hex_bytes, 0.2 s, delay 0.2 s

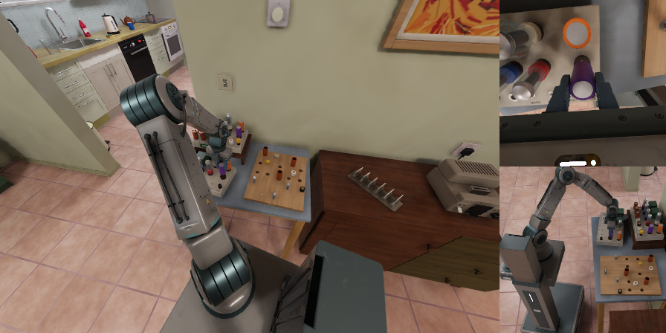R -136 644 599, 0 100 0, 94 0 -35, 31. Base. Head -67 47. Camera 772, 0 73 68, 100 0 0

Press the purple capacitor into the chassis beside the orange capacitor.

7FC7FE800800800800FFF800800800800800
